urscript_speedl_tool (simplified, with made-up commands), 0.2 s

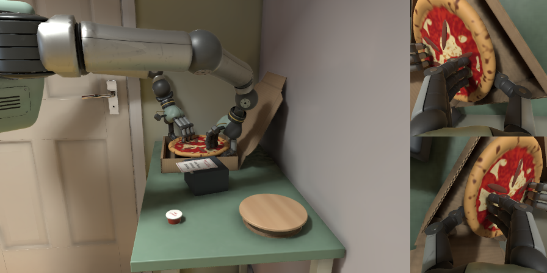R 48 379 1037, -37 87 32, -66 -49 57, 40, tips 0 -32 145, 23 26 147, 0 26 147, -23 26 147. L -91 385 1162, 38 86 -33, -65 50 56, 40, tips 0 31 145, 23 -26 146, 0 -26 146, -23 -26 146. Base. Camera 440, 0 30 95, 100 0 0

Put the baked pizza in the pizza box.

right: speedl(in_tool([0.000, -0.028, 0.050, 0.00, 0.00, 0.00]), a=5)
right: rq_move(203)
right: set_thumb([0.000, 0.000, 0.000])
right: set_index([0.000, 0.000, 0.000])
right: set_middle([0.000, 0.000, 0.000])
right: set_ring([0.000, 0.000, 0.000])
left: speedl(in_tool([-0.001, 0.030, 0.052, 0.00, 0.00, 0.00]), a=5)
left: rq_move(204)
left: set_thumb([0.000, 0.000, 0.000])
left: set_index([0.000, 0.000, 0.000])
left: set_middle([0.000, 0.000, 0.000])
left: set_ring([0.000, 0.000, 0.000])
set_base([0.000, 0.000, 0.00])
